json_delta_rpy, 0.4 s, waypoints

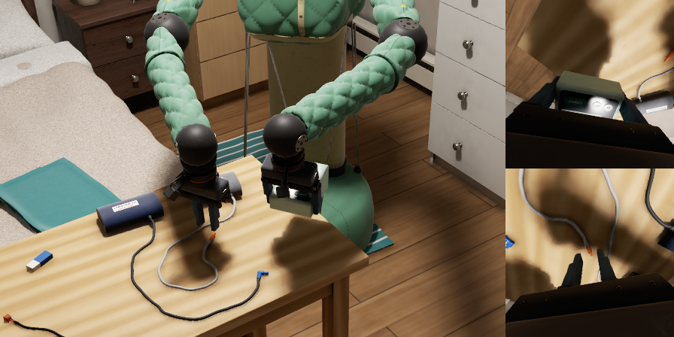R 1062 13 853, -4 1 -100, -28 -96 0, 28. L 1019 199 900, -24 0 -97, -15 -99 3, 96. Camera 2390 514 1931, -80 -23 -55, -25 97 -5

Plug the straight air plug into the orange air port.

{"right": {"position": {"x": 1.8, "y": 3.3, "z": -12.9}, "rotation": {"roll": -0.7, "pitch": -2.6, "yaw": 8.8}}, "left": {"position": {"x": 0.2, "y": -0.5, "z": 1.0}, "rotation": {"roll": 0.0, "pitch": 0.3, "yaw": -0.1}, "grip": 0.78}}
